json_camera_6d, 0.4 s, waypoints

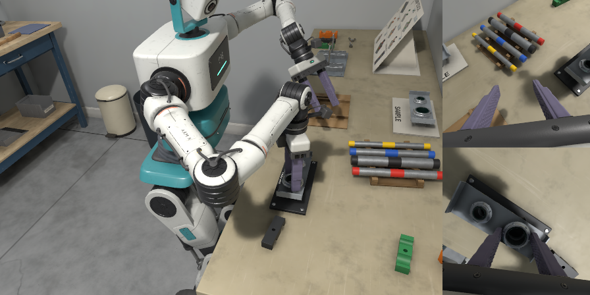R 200 86 1003, 9 81 58, 9 58 -81, 60. L 345 -133 1168, 45 89 7, -77 43 -47, 70. Base. Camera 1584, -10 -81 -58
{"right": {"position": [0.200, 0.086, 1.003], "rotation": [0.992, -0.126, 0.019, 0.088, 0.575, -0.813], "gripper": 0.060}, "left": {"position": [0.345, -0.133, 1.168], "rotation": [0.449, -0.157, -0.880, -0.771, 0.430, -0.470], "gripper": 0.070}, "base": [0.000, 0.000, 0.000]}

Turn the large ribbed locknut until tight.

{"right": {"position": [0.200, 0.086, 1.002], "rotation": [0.680, 0.375, -0.630, -0.727, 0.460, -0.510], "gripper": 0.050}, "left": {"position": [0.345, -0.133, 1.168], "rotation": [0.449, -0.157, -0.880, -0.771, 0.430, -0.470], "gripper": 0.070}, "base": [0.000, 0.000, 0.000]}
